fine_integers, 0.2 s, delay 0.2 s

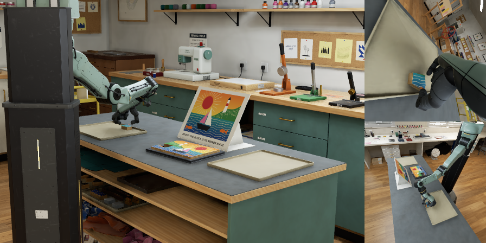R 733 -157 28, 38 8 -92, -20 98 0, 30, tips 21 22 129, 22 91 131, 8 52 89, -13 48 79. Base. Camera -2019 -658 599, 98 7 -20, 7 -100 0
73265,-15707,2795,-2727,27275,587,3029,2147,2200,12949,2161,9056,13101,781,5223,8942,-1334,4825,7943,0,0,0

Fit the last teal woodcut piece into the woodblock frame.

73282,-15731,1978,-2731,27267,575,3062,2143,2141,12959,2151,9045,13099,783,5216,8866,-1337,4817,7868,0,7,1
